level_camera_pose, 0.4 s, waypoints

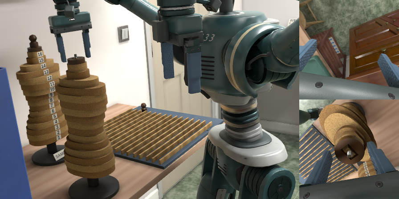R -233 199 1086, 3 100 0, -88 3 -47, 63. L 45 186 688, 0 100 0, 32 0 -95, 110. Base. Camera 654, -2 31 95, 100 8 0
R442550522503600500412503453063 L511546422500600500532500405110 B500500500

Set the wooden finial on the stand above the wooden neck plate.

R441536522504600501411504454063
